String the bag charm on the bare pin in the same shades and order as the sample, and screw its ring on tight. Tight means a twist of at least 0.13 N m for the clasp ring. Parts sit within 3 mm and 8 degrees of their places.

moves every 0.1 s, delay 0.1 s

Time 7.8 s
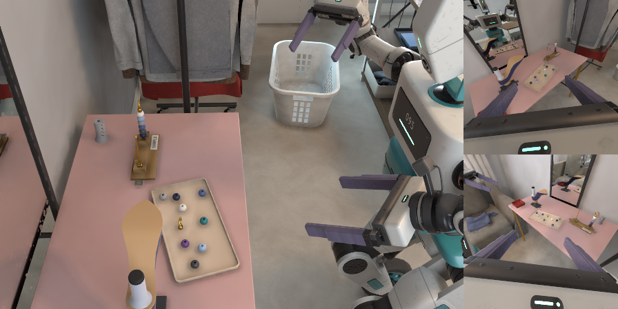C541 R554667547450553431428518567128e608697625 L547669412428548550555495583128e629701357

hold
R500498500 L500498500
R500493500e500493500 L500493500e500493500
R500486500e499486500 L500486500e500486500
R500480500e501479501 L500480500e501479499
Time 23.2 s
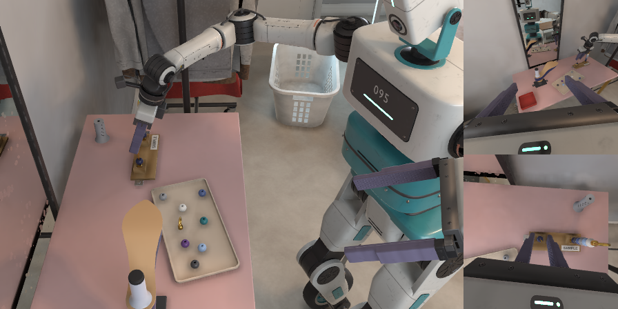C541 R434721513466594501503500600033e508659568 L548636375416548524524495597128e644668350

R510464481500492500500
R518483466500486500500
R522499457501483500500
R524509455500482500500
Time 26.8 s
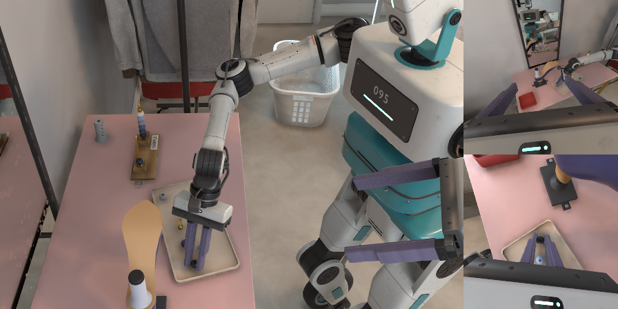C541 R481743429486593467408500538021e503673525 L548636375416548524524495597128e644668350

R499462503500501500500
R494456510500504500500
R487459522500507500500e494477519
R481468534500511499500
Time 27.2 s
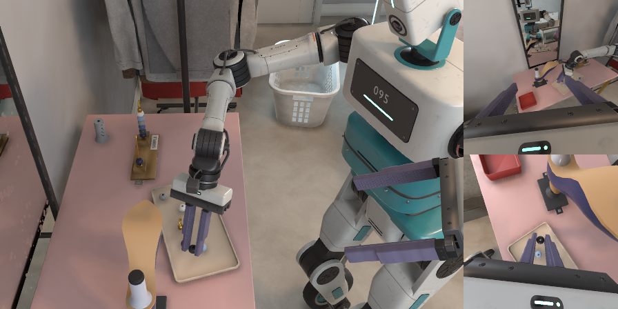C541 R480728431485593467409500541022e501667528 L548636375416548524524495597128e644668350

R477479542500514499500
R475487546500515500500
R473488547500515500500
R473488547501515500500
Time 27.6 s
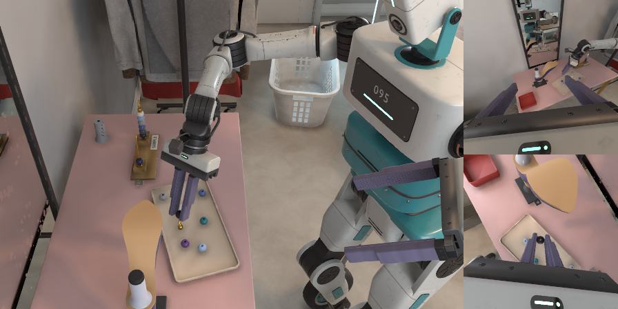C541 R470718448479593470418500558021e500661542 L548636375416548524524495597128e643668350

R474488547501515500500
R474489548501515500500
R474489548500516500500
R474488547500516500500
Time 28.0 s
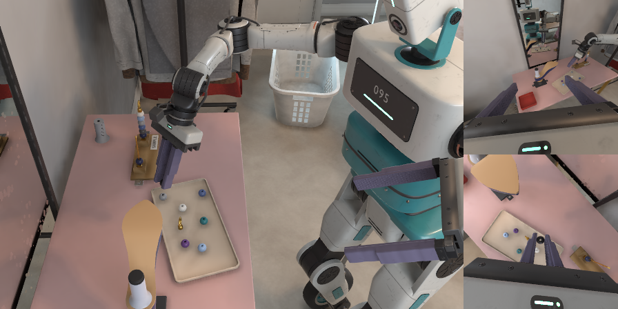C541 R458713469473593476434500575021e503658556 L548636375416548524524495597128e644668350

R474488548501515500500
R474488548501515500500
R474488548500516500500
R474489548500516500500
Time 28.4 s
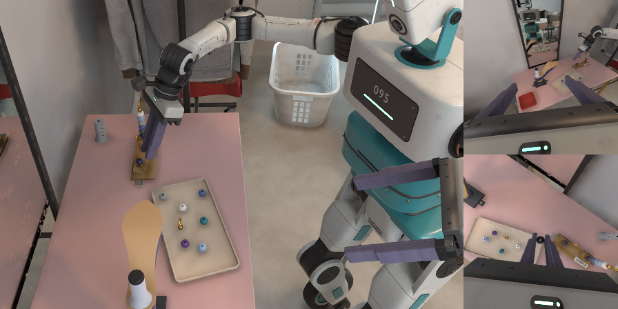C541 R447707490468593483453500588021e506655566 L548636375416548524524495597128e644668350

R474489547500515500500e506491513
R479497539501512501500
R487511525501508501500
R494519512501504500500
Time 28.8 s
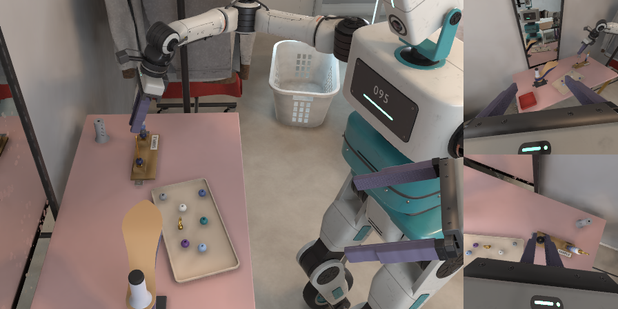C541 R436703510465593490474500597021e509652572 L548636375416548524524495597128e644668350

R497516504500502500500
R500509500
R501505499
hold
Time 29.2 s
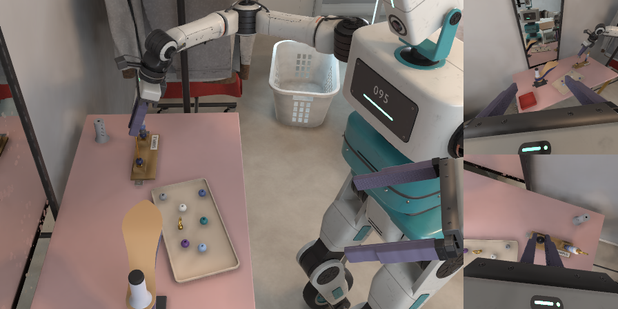C541 R434710513465593492478500598021e510655573 L548636375416548524524495597128e644668350

hold
hold
R499503500
R498507500500499501500
R499510501
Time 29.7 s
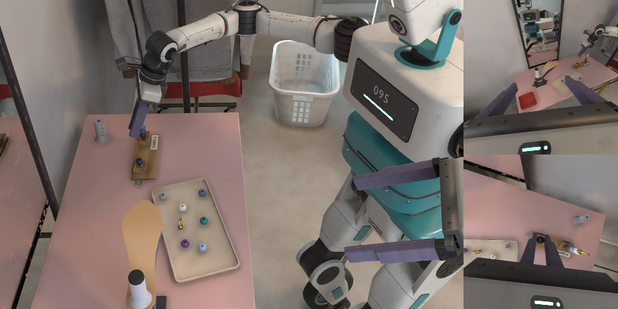C541 R434711513465593492478500598021e510655573 L548636375416548524524495597128e644668350

R500512501
R500519500
R500527500
R500533500
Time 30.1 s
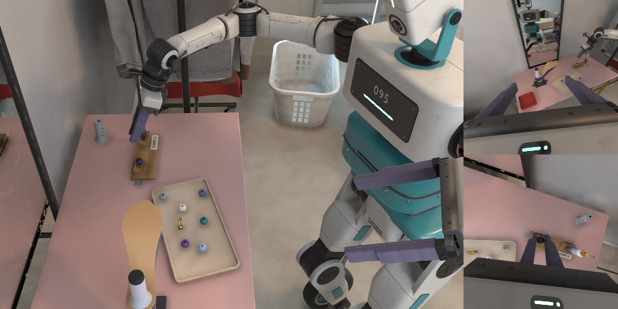C541 R434717513464593492477500597021e510657573 L548636375416548524524495597128e644668350

R500533500
R500528500
R500520500500500500513
R500510500
